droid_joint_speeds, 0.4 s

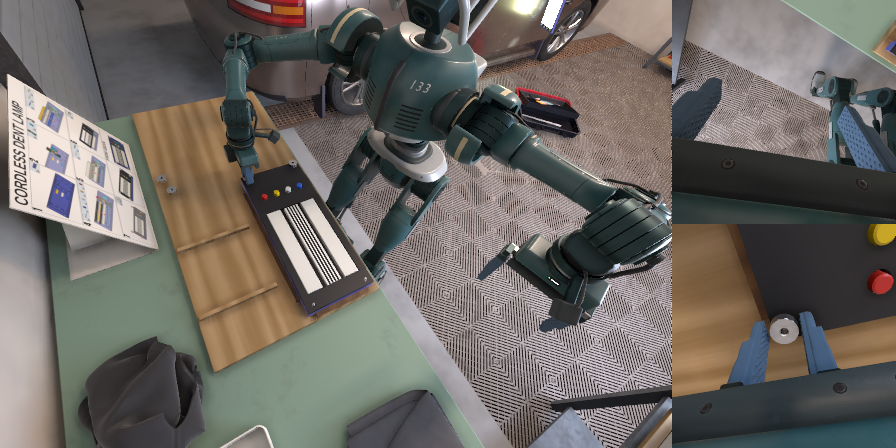R joints 72 48 -77 107 -101 93 -107, 442 -202 883, 0 0 -100, 28 96 0, 30. L joints 137 84 -109 99 99 -116 16, 352 479 1101, 0 0 -100, 0 -100 0, 110. Torso joints 366. Base. Camera 748 365 1564, -47 -34 -82, -71 69 12

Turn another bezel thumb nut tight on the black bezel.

[0.06, 0.02, -0.08, 0.01, 0.03, -0.06, -2.04, 0.81, 0.00, 0.00, 0.00, 0.00, 0.00, 0.00, 0.00, 0.00, 0.000, 0.000, 0.000, 0.000]
